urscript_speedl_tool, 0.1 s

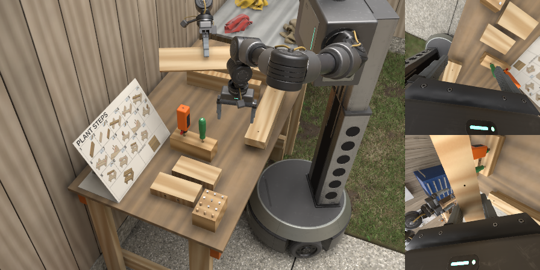R 14 962 1440, 4 72 -70, -2 70 72, 38. L 119 1028 1144, 0 100 0, -98 0 18, 107. Base. Camera 1338, 0 70 72, 100 0 0

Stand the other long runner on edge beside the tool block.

speedl(in_tool([0.023, 0.132, 0.175, -0.53, 0.07, 0.25]), a=5) # right
rq_move(205) # right
speedl(in_tool([0.000, 0.000, 0.000, 0.00, 0.00, 0.00]), a=5) # left
rq_move(7) # left
set_base([0.000, 0.000, 0.00])
